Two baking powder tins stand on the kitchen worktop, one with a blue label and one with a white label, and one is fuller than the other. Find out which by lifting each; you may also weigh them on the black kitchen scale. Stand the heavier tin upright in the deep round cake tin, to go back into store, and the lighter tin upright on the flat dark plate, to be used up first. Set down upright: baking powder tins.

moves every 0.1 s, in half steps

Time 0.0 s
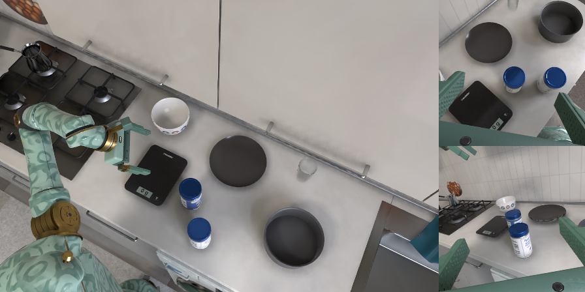C562 R501773265489511599599500511110e468822181 L454746375564576512506511401110e367745400

R500502500 L498502501
L500504503
L502510506497498500500
L504518512494494502500
L508528519491490502500e501508502
L513538526487486503500e505520506
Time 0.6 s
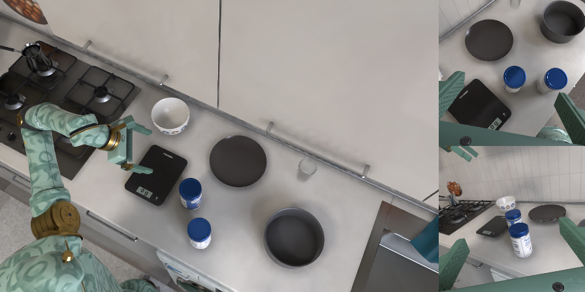C562 R501773264489511599599500511110e468822181 L455749378563577512510507401110e368747401

L515548529485484504500e509526508
L519560531485482507500e515528509
L525570529483480508500e521534511
L528580523482480509500e527536512
L531586517483480511500e530542509
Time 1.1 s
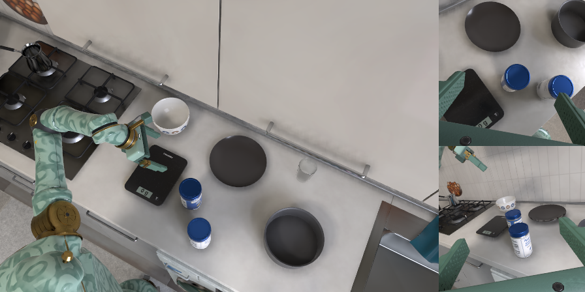C562 R501774264489511599599500511110e469822181 L461762384558581509524494403110e374757404

Re504494499 L532590505486482511500e539540510
L533592497490484513500e544538511
L537592489493486513500e556534507
L538588483495488514500e558530506
L534582478498490514500e556526504
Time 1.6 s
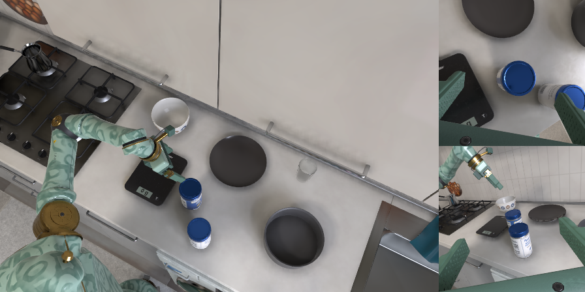C562 R501773265489511599599500511110e468822181 L472788383545589508541487409110e386767406

L529574475503492513500e557518501
L527568473506494511500e557512498
L521558476507496509500e547506499
L517548479506498508500e539502498
L513540485507498505500e533500497
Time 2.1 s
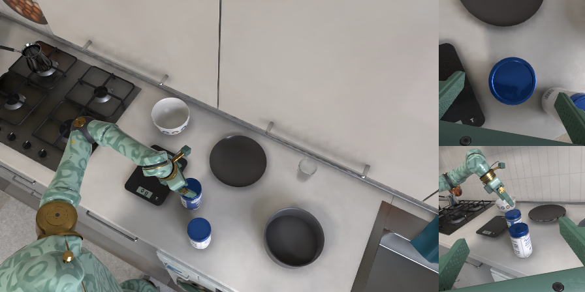C562 R501773264489511599599500511110e468822181 L479804377535593514546496411110e399770406

L510530487505498503500e526498497
L507522492505500503500e519498498
L505512496e510496500
L500506500
hold
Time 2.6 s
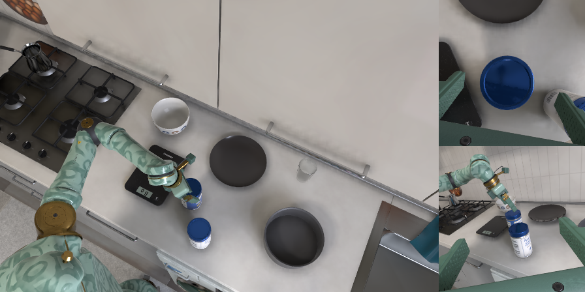C562 R501774264489511599599500511110e468822181 L481809375533593517547500412110e403771406

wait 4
L498504501
hold
L498504501
hold
hold
L501508502
L504534505
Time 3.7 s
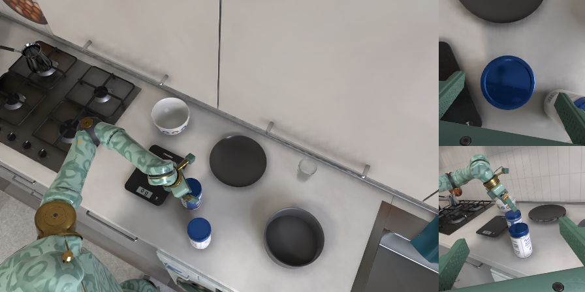C562 R501773264489511599599500511110e468822181 L480809375533593517547500412110e403771406

L506562511
L509576511
L509576508
L509564505
L505548503
